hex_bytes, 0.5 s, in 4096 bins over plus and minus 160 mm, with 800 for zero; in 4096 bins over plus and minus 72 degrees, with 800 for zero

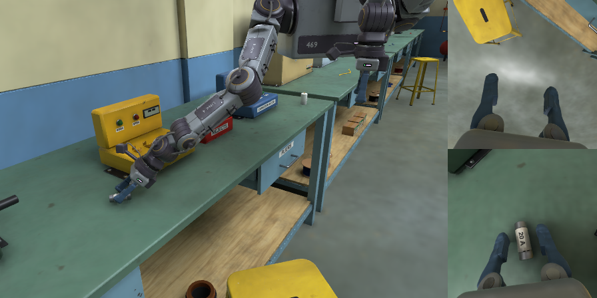R -299 458 730, -74 65 -19, -25 0 97, 43. L 344 199 767, -3 100 1, 34 0 94, 72. Base. Camera 1342, -1 41 91, 100 2 0

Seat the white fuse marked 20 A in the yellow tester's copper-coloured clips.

7F6804805800800800F8D800800800800800800000800800800
